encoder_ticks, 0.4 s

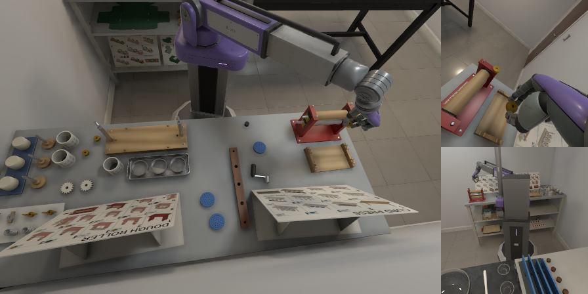R joints -53 100 205 23 -81 -48, 421 619 1097, 1 -14 -99, -21 97 -13, 17, tips 14 31 121, 24 63 123, 6 63 123, -8 29 64, -17 31 56. Torso joints 696. Base. Camera 903 176 1705, -44 -1 -90, -16 98 7
1446,3182,205,2307,1127,1497,17,14,31,121,24,63,123,6,63,123,-8,29,64,-17,31,56,696,0,0,2048

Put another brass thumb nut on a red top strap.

1359,3164,208,2404,1102,1333,2,16,49,115,22,53,120,6,54,119,-8,29,63,-16,30,58,696,0,0,2048
